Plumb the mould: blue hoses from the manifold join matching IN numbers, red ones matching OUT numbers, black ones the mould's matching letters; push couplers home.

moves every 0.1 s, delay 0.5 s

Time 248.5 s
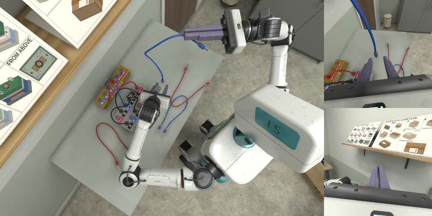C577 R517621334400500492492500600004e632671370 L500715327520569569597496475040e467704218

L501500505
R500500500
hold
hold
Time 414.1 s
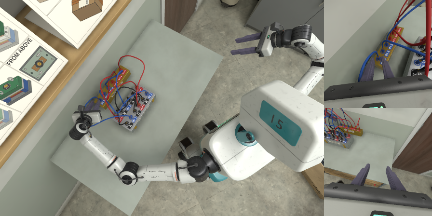C577 R592696371438573528541500591071e693691348 L405741309495572569600500507025e464714217

R517501497499504499500 L505455484500500500535
R508501499 L513462486500499500500
L522469487499498500500
L533478487499498500500
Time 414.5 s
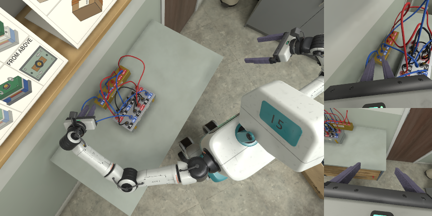C577 R614697368445575537555500583128e705696334 L406723298495572569600500507025e464708212

L542486487499498500500
L548493487499497499500
L550496487499497499500
L551499487499498499500
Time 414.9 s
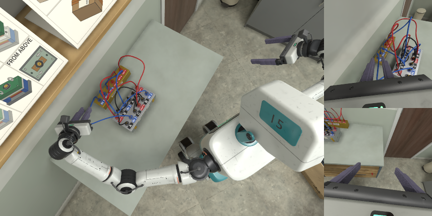C577 R621698367448576539560500580128e708699329 L410704291494572569600500508025e463701211

L551500487499498499500
L552500487498498498500
L552500486498498498540
L551500487499498499540
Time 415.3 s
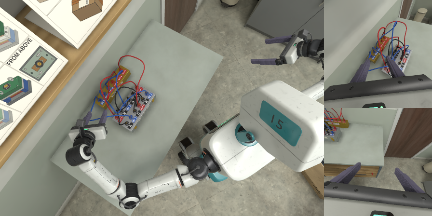C577 R621698367448576538559500580128e708699329 L429699286490573567599501513060e467700197

L550499487499497499540
L546499488499498499540
L539500490499499499540e509499491
L527500493499499499528
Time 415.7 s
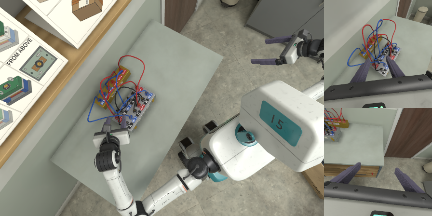C577 R621698367448576538559500580128e708699329 L451698280488575565598501518060e476694181

L516500496
L508500498500500499500
hold
hold
